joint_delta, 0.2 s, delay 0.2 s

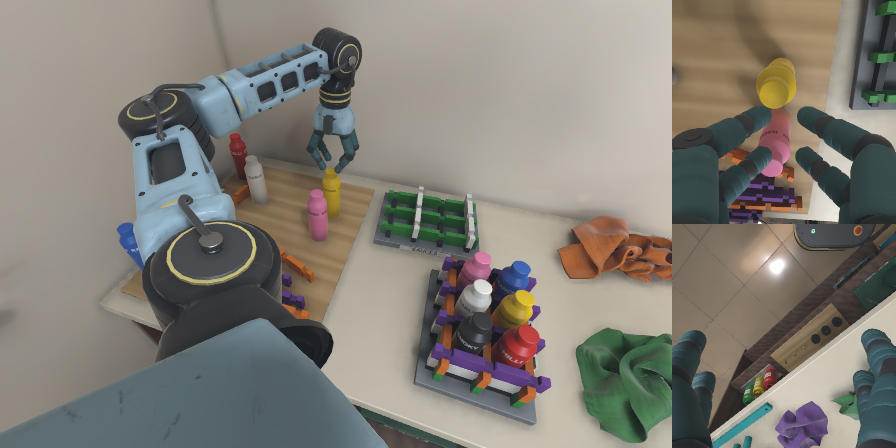R joints -8 126 23 119 -53 83 127, 378 -285 1163, 0 0 -100, 0 100 0, 112, tips 19 -66 131, 19 66 131, -19 66 131, -19 -66 131. L joints 82 97 -74 88 -91 100 -54, 357 589 1071, -2 3 -100, 70 -71 -4, 18, tips 18 17 131, 19 -17 131, -19 -17 131, -19 17 131. Torso joints 750. Base. Head 62 45. Camera 90 73 1453, 33 62 -71, 88 -47 0

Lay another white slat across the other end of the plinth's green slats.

R499501500500499499500500 L538618458441502493316501t500500500i500500500m500501500r500500501 B500500500
